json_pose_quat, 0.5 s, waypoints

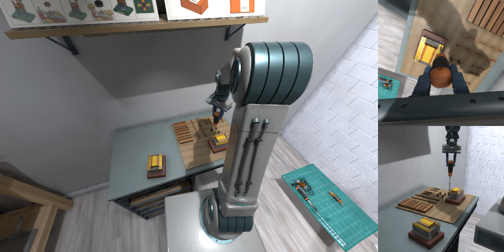R 487 -105 272, 0 -1 -100, 81 58 0, 31. Base. Camera 1 137 749, 67 -11 -73, -17 -99 0
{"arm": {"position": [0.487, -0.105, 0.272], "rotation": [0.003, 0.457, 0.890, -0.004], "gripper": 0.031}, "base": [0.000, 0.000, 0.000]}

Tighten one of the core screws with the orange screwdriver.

{"arm": {"position": [0.489, -0.105, 0.267], "rotation": [0.004, 0.857, 0.515, -0.001], "gripper": 0.021}}
